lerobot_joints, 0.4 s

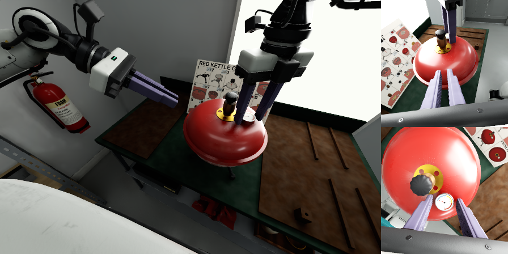R joints 124 15 -105 84 -57 88 32, 453 -38 265, 1 0 -100, 54 -84 0, 54. L joints 89 83 -69 124 -54 57 -29, 407 172 304, 31 -76 -57, -93 -37 0, 13. Torso joints 370. Base. Camera 146 27 501, 66 23 -72, 33 -94 0
{"right_j1.pos": 123.9, "right_j2.pos": 14.6, "right_j3.pos": -105.3, "right_j4.pos": 83.7, "right_j5.pos": -57.3, "right_j6.pos": 88.5, "right_j7.pos": 31.6, "right_grip.pos": 42, "left_j1.pos": 89.0, "left_j2.pos": 83.5, "left_j3.pos": -68.5, "left_j4.pos": 124.4, "left_j5.pos": -53.5, "left_j6.pos": 57.1, "left_j7.pos": -29.2, "left_grip.pos": 10, "t1.pos": 370.4, "forward.pos": 0.0, "left.pos": 0.0, "turn_left.pos": 0.0}

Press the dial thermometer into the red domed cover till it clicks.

{"right_j1.pos": 126.7, "right_j2.pos": 21.6, "right_j3.pos": -102.8, "right_j4.pos": 89.6, "right_j5.pos": -58.4, "right_j6.pos": 86.9, "right_j7.pos": 29.6, "right_grip.pos": 42, "left_j1.pos": 89.1, "left_j2.pos": 83.4, "left_j3.pos": -68.5, "left_j4.pos": 124.5, "left_j5.pos": -53.7, "left_j6.pos": 57.0, "left_j7.pos": -29.0, "left_grip.pos": 10, "t1.pos": 370.4, "forward.pos": 0.0, "left.pos": 0.0, "turn_left.pos": 0.0}
